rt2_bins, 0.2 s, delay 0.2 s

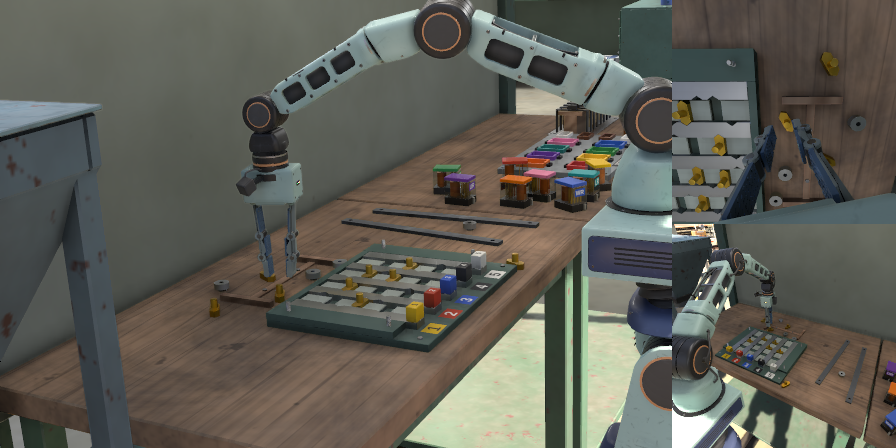R 654 170 949, -1 1 -100, 97 26 -1, 30. Base. Camera -335 1634 1539, 49 -83 -28, -87 -49 -6

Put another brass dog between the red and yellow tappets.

0 128 128 127 128 128 128 200 128 128 128
